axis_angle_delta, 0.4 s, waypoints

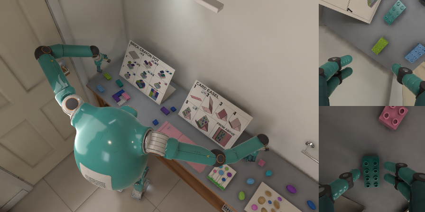R 322 -746 799, 1 0 -100, -95 -31 -1, 40, tips 0 -29 146, 12 28 147, -12 28 147. L 510 382 940, 33 9 -94, -93 -12 -34, 66, tips 0 42 145, 12 -41 147, -12 -41 146. Base. Camera -409 -406 2281, 49 18 -85, 38 -92 2

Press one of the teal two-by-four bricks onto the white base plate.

right position: 0.2 -0.1 -1.4; rotation: -0.58 0.34 -0.74 0.3; gripper: 2.5; thumb: 0.0 1.0 -0.1; index: 0.0 -0.8 -0.1; middle: 0.0 -0.8 -0.1
left position: 0.0 0.0 0.0; gripper: 6.7; thumb: 0.0 0.0 0.0; index: 0.0 0.0 0.0; middle: 0.0 0.0 0.0
base: 0.0 0.0 0.0
